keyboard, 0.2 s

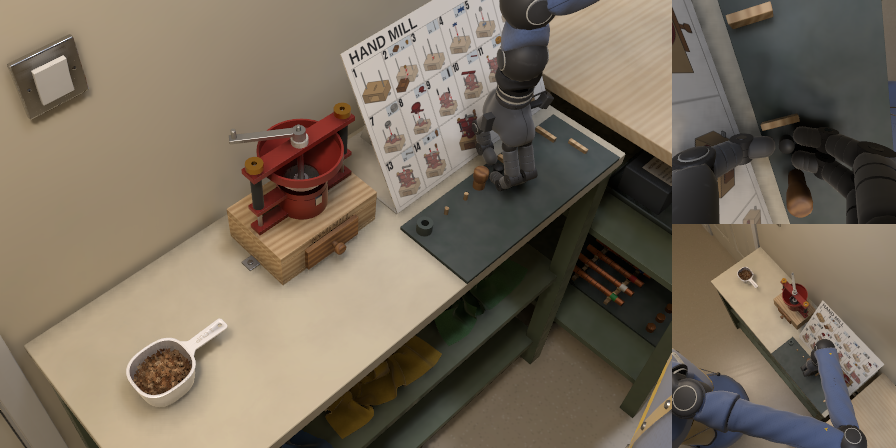R 295 1085 1007, 0 100 1, 40 1 -92, 19, tips 0 -22 159, 15 20 160, -15 20 160. Base. Camera 1095, 0 78 63, 100 0 0

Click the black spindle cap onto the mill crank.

> x10 thumb 0 5 0 index 0 -5 0 middle 0 -5 0
